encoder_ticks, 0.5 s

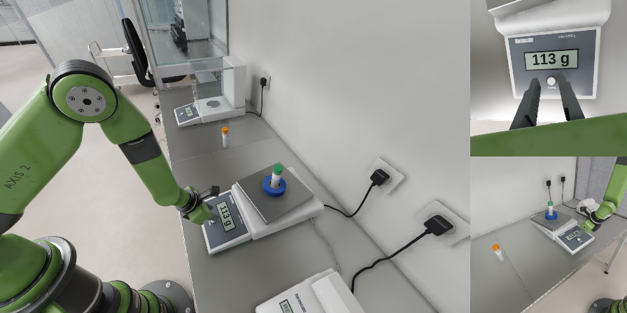R joints 34 49 127 7 -28 7, 353 -239 78, 39 -26 -88, -56 -83 0, 31. Camera 76 -446 669, 66 30 -69, 41 -91 0
2435,2608,3488,2130,1733,2126,31

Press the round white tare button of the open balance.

2434,2488,3539,2111,1812,2105,104
